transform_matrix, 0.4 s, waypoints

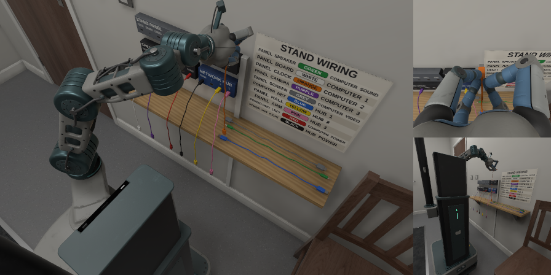R -57 -559 1214, 0 -89 -45, -71 32 -63, 8, tips 0 -14 157, 21 0 125, 0 13 159, -15 0 159. Base. Camera -399 66 1693, 35 -50 -80, -82 -58 0
matrix: -0.705 -0.709 -0.004 -0.057 -0.317 0.321 -0.893 -0.559 0.634 -0.628 -0.451 1.214; gripper: 0.008; thumb: 0.000 -0.014 0.157; index: 0.021 0.000 0.125; middle: 0.000 0.013 0.159; ring: -0.015 0.000 0.159
base: 0.000 0.000 0.000

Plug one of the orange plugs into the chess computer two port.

matrix: -0.705 -0.709 -0.002 -0.030 -0.320 0.322 -0.891 -0.487 0.632 -0.628 -0.454 1.214; gripper: 0.000; middle: 0.000 0.006 0.156; ring: -0.005 0.000 0.155
